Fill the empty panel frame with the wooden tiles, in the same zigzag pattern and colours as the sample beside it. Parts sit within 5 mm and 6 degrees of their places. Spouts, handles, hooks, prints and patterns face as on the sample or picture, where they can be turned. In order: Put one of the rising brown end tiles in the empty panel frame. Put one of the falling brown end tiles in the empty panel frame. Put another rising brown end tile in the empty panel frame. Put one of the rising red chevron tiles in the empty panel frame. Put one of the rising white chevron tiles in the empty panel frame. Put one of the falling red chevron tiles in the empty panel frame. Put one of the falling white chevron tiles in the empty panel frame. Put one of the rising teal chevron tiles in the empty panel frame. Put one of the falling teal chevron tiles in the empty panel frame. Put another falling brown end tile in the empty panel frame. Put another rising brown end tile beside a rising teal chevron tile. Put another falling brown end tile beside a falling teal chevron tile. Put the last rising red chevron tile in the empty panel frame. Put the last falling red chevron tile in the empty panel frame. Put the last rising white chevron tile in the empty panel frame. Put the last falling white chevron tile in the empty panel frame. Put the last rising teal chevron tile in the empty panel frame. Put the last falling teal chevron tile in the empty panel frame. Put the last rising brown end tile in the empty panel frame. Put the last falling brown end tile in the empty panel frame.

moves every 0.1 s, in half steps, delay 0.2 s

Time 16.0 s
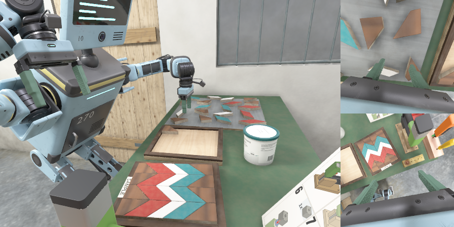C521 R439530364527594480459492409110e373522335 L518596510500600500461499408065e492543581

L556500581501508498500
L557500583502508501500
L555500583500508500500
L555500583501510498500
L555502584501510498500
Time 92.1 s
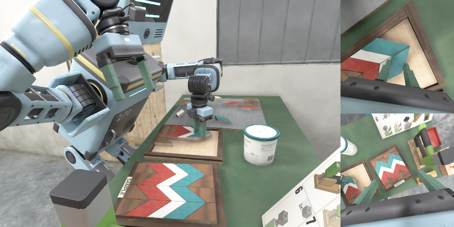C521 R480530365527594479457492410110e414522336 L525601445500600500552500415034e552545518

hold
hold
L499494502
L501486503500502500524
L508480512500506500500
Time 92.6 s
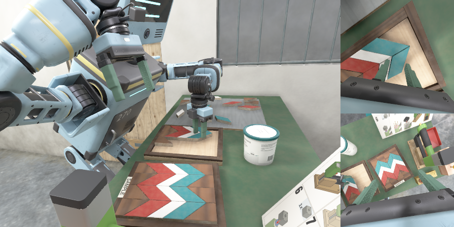C521 R480530365527594479457492410110e414522336 L525601445500600500552500415041e552545518

L519478523500510500500
L535480542500514500500
L546486562500516500500
L555494574500516500500e499496584
L559500578500516500500e494496590
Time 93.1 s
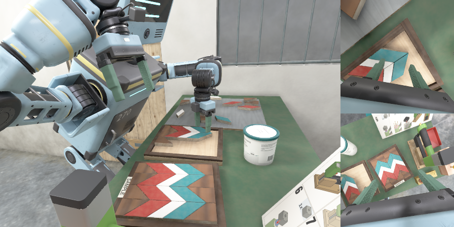C521 R480530364527594479457492410110e414522336 L530596452500600500545500411065e553543524

L562500581500516500500
L560502580502516501500
L562500581502518501500
L560500580500518500500
L560500580501516498500
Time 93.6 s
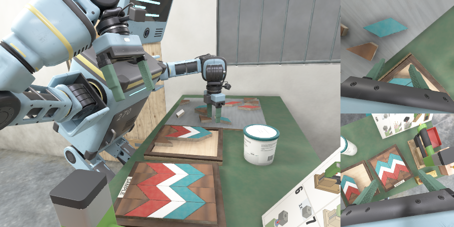C521 R480530365527594479457492410110e414522336 L546596473499600500530500405065e551543548

L561500578501516498500e472500569
L561500578500516500500e471498562
L562500581500516500500e471502557
L562500581500516500500e472504547
L560502580500518500500e471504545
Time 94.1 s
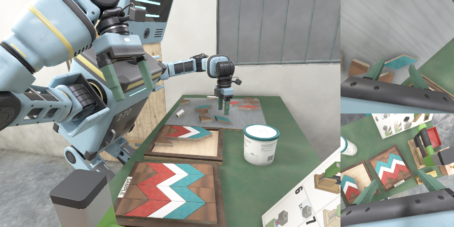C521 R480530365527594479457492410110e414522336 L563596495500600500515500401065e544544568

L561498578501518498500e474500539
L560502580503516499500e480500529
L561502578503516499500
L561498578500516500500
L560500580500516500500
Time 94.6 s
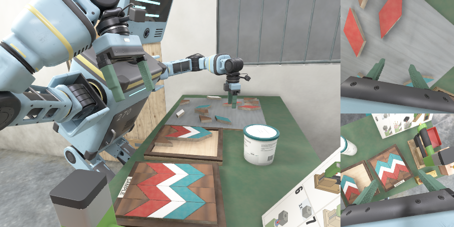C521 R480530365527594479457492410110e414522336 L580596516500600500500500400065e537545580

L562500581501518498500
L561500578501518498500
L560500580500516500500
L560500580500516500500e504492495
L562502581501518498500
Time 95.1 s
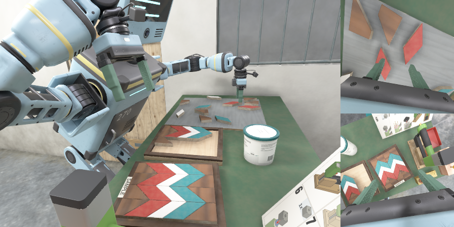C521 R480530365527594479457492410110e414522336 L595596536500600500486500401065e534546583

L558504575501518498500
L551514566502516501500
L540518551503514499500
L528520533501512498500
L514516519501508498500
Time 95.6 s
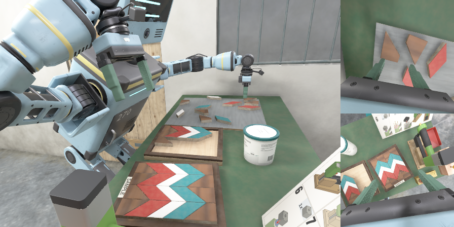C521 R480530365527594479457492410110e414522336 L611598558499600500469500405065e537546579

L506512507
L502506501500502500500
hold
L501500498
hold
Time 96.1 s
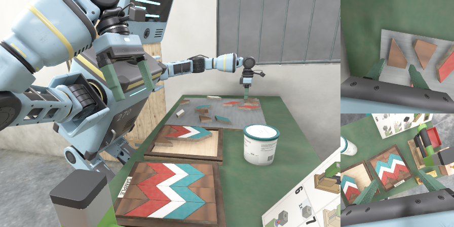C521 R480530365527594479457492410110e414522336 L614601561500600500464500407065e539547577

hold
L503508499500498500500
L503514499
L503516499500498500500
L500512500
L500508500
hold
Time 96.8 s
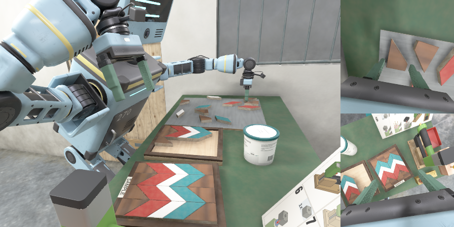C521 R480530365527594479457492410110e414522336 L615603561500600500465500406065e539548576

hold
L500500500500500500485
hold
hold
hold
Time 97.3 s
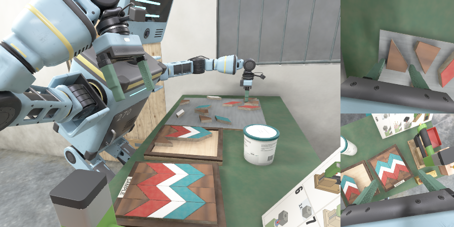C521 R480530365527594479457492410110e414522336 L615604561500600500466500406064e539548576

L500498500
L500490500
L500480500
L497470497
L493466491
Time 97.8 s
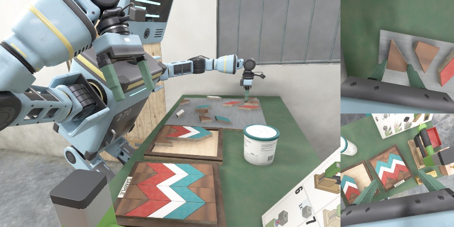C521 R480530365527594479457492410110e414522336 L615603561500600500466500406053e539548576

L478470478
L465476464500498500500
L446486446e474490533
L432494432500498500500
L426498427
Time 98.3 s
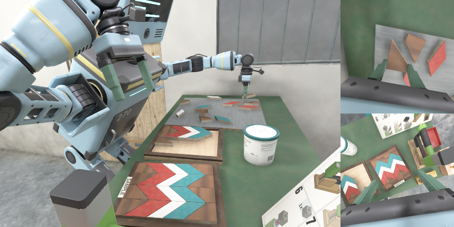C521 R480530365527594479457492410110e414522336 L609595555500600500466500406053e537546580

L425500425499498502500
L425500425
L425500425499498502500
L425500425
L425500425500498500500e503492497
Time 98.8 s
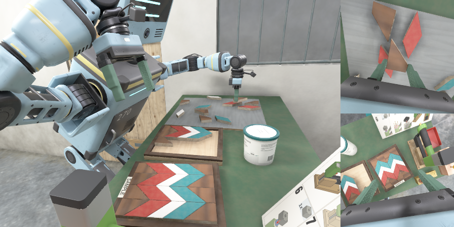C521 R480530365527594479457492410110e414522336 L589595535500600500468500405053e531546586

L427500425
L427498425497498501500
L427500425
L425500425499498502500
L427500425
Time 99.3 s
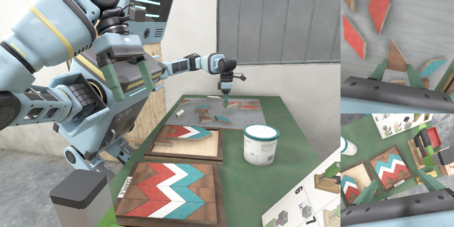C521 R480530365527594479457492410110e414522336 L569595515500600500470500405053e533545585

L427500425e532492459
L427500425
L426500427500498500500
L426498427
L424500426499498502500
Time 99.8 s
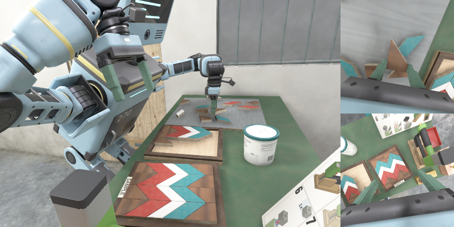C521 R480530365527594479457492410110e415522336 L549595495500600500470501405053e541544574

L425500425499498502500
L427500425e530490409
L427500425e525486405
L427500425498498499500
L426500427
